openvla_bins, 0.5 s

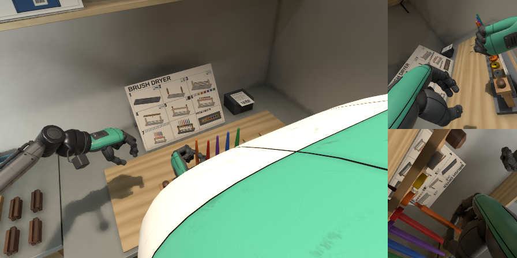R 14 65 707, 59 -57 57, -81 -37 46, 1, tips 19 34 106, 19 55 108, 7 45 63, -10 42 56, -22 41 51. L -199 84 692, 28 62 73, -65 68 -34, 22, tips 15 -28 124, 24 -65 125, 7 -65 125, -10 -40 66, -21 -39 60. Base. Camera 763, -5 -75 -66

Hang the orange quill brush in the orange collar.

129 139 137 128 128 128 0 128 128 128 128 128 128 128 128 128 128 128 128 128 128 128 128 128 128 128 128 128 61 128 128 128 128 128 128 128 128 128 128 128 128 128 128 128 128 128 128
